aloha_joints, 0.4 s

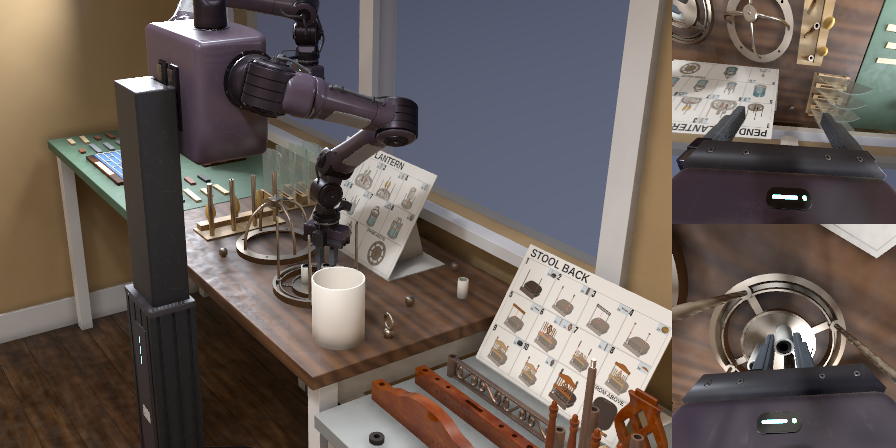R joints 73 14 -123 97 -54 -21 143, 326 -36 48, 1 0 -100, 47 -88 0, 25. L joints 128 53 -131 97 -79 20 128, 496 336 368, 0 0 -100, 0 100 0, 110. Torso joints 926. Base. Camera -725 -1724 990, 50 78 -38, 84 -54 0
[2.232, 0.924, -2.279, 1.691, -1.372, 0.356, 2.236, 1.00, 1.271, 0.240, -2.141, 1.685, -0.950, -0.367, 2.499, 0.23, 0.926, 0.000, 0.000, 0.000]

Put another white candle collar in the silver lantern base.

[2.233, 0.924, -2.278, 1.691, -1.372, 0.356, 2.236, 1.00, 1.270, 0.241, -2.141, 1.685, -0.950, -0.367, 2.498, 0.35, 0.926, 0.000, 0.000, 0.000]
